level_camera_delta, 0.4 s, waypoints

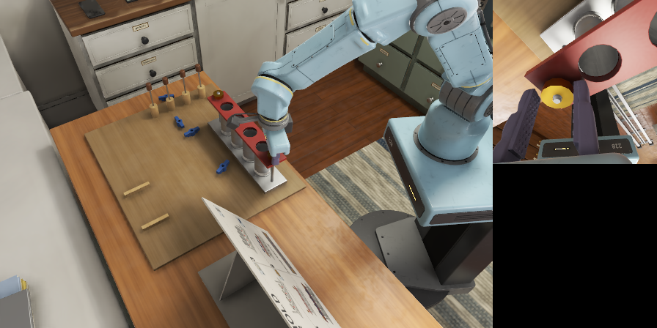R 49 708 649, -1 100 0, -18 0 98, 36. Camera 1703, -1 76 65, 100 2 0

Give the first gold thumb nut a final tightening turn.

R499497501
